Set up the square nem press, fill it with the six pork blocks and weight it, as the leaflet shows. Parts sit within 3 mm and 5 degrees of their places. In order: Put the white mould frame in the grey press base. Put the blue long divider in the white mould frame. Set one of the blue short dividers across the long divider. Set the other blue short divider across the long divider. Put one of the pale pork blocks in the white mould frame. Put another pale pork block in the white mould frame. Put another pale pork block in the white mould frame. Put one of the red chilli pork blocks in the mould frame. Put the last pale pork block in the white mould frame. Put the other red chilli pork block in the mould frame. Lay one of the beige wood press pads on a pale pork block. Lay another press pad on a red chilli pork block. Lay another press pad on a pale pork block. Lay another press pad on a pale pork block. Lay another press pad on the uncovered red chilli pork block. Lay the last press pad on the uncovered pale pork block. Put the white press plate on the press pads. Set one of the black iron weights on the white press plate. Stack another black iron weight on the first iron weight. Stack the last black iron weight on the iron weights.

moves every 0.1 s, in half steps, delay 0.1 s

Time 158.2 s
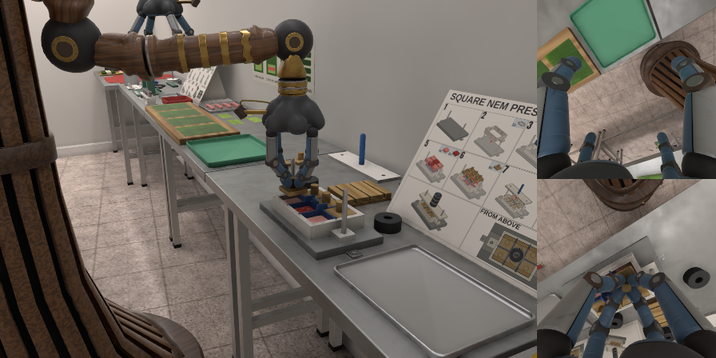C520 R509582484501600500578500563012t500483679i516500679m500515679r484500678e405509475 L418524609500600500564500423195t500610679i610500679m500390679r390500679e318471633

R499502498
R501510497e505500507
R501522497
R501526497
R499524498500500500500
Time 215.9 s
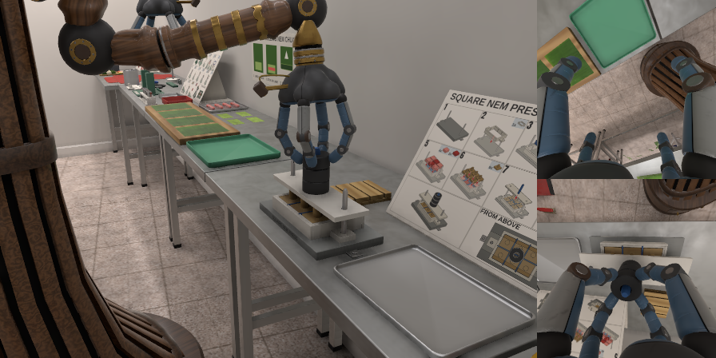C520 R520567474507599487536509593050t500465678i535500678m500534678r466500677e412511476 L417524609500600500564500423195t500610679i610500679m500390679r390500679e318471633

Rt500499500i501500500m500501500r499500500
Rt500498500i502500500m500502500r498500500
Rt500498500i502500500m500502500r498500500
Rt500496500i504500500m500504500r496500500
Ri503500500
Rt500497500i503500500m500504500r497500500
Rt500498500r497500500
R499496498t500497501i504500501m500504501r496500501
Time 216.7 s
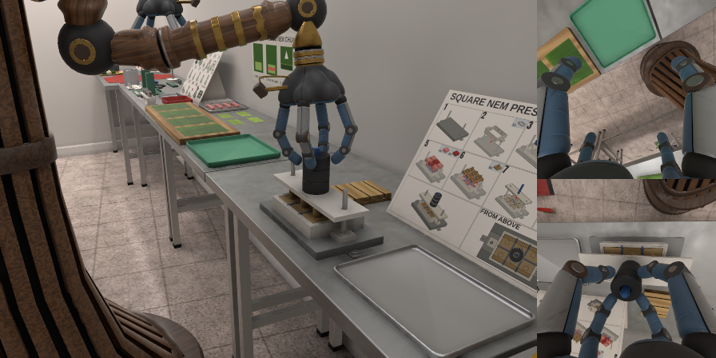C520 R520567474507599487536509593061t500459678i541500678m500540678r460500678e412511476 L417524609500600500564500423195t500610679i610500679m500390679r390500679e318471633

R499480498t500491501i509500501m500509501r491500501e504500505
R496462495t500486501i514500501m500514501r486500501
R483450489503500501500t500483500i517500500m500517500r482500500
R466448482506500504500t500482500i518500500m500519500r481500500
R448448474508500506500t500482500i519500500m500519500r481500500
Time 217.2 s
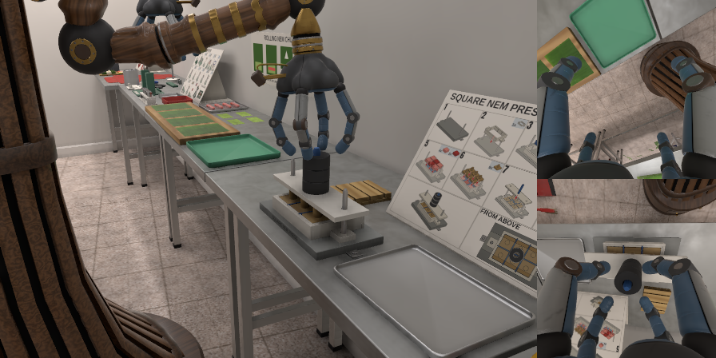C520 R519560474507599488536509593089t500445679i554500679m500554679r447500679e412511476 L418524609500600500564500423195t500610679i610500679m500390679r390500679e318471633

R437448465511500507500t500482500i519500500m500519500r481500500
R432448465512500509500t500482500i519500500m500519500r481500500e468488522
R435450466512500509500t500482499i519500499m500519499r481500499e474490522
R448462472509500507500t500482499i519500499m500519499r481500499e485494516
R465474480t500483500i519500500m500519500r481500500e493496522
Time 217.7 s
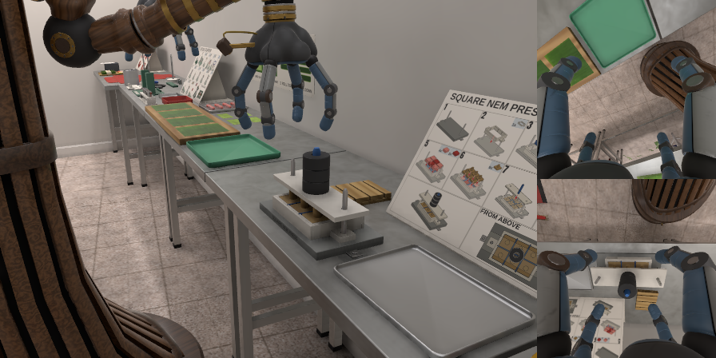C520 R502546467503600498536501593146t500417679i582500679m500582679r418500679e403507482 L417524609500600500564500423195t500610679i610500679m500390679r390500679e318471633

R483486489501500504500t500483500i519500500m500519500r481500500e502496518
Rt500486500i516500500m500516500r484500500
hold
hold
R499500496t500498500
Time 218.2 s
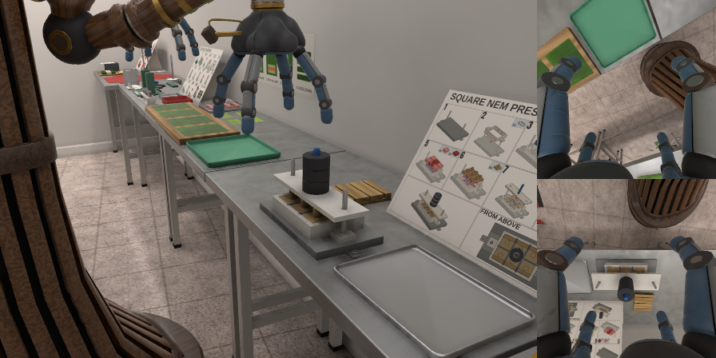C520 R497542465501600500536500593195t500392679i609500679m500609679r391500679e402507485 L418524609500600500564500423195t500610679i610500679m500390679r390500679e318471633

hold
R499500496
R498502494
hold
hold
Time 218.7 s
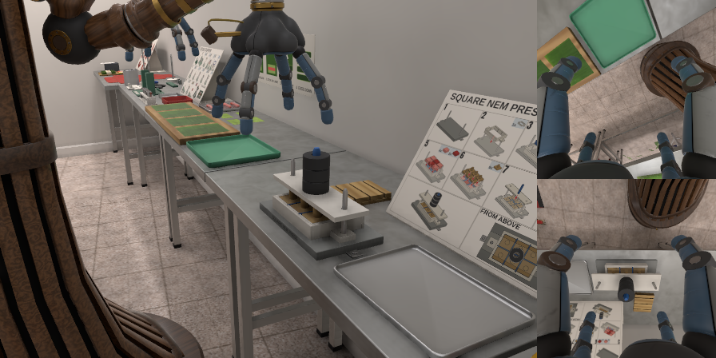C520 R497542464500600500536500593195t500390679i610500679m500610679r390500679e401507485 L417524609500600500564500423195t500610679i610500679m500390679r390500679e318471633

hold
hold
hold
hold
hold
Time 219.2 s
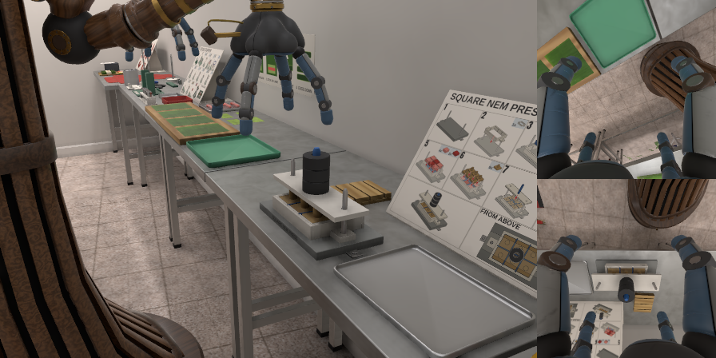C520 R497542464500600500536500593195t500390679i610500679m500610679r390500679e401506485 L417524609500600500564500423195t500610679i610500679m500390679r390500679e318471633

hold
hold
hold
hold
hold
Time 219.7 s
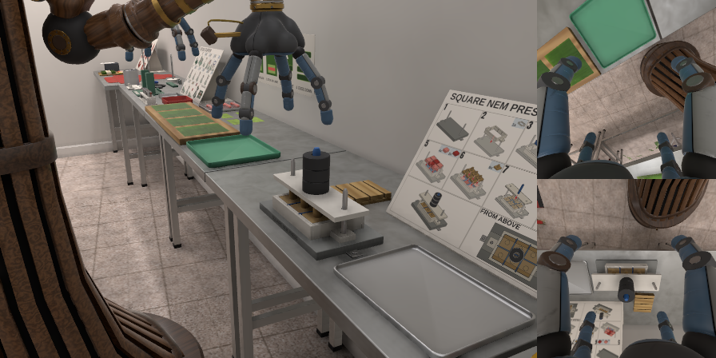C520 R497542464500600500536500593195t500390679i610500679m500610679r390500679e401506485 L417524609500600500564500423195t500610679i610500679m500390679r390500679e318471633

done
